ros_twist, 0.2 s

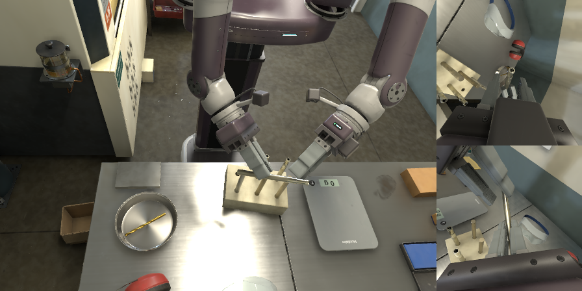R 541 -55 229, 70 54 -46, 71 -54 45, 11. L 559 10 257, 47 -64 -61, 32 -52 79, 36. Camera 829 -239 730, -57 15 -81, 8 99 13

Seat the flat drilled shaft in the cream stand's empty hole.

right_twist: {linear: {x: 0.002, y: -0.001, z: -0.001}, angular: {x: 0.00, y: 0.00, z: 0.00}}
right_gripper: {position: 0.000}
left_twist: {linear: {x: 0.038, y: -0.050, z: -0.046}, angular: {x: -0.04, y: 0.01, z: -0.01}}
left_gripper: {position: 0.000}
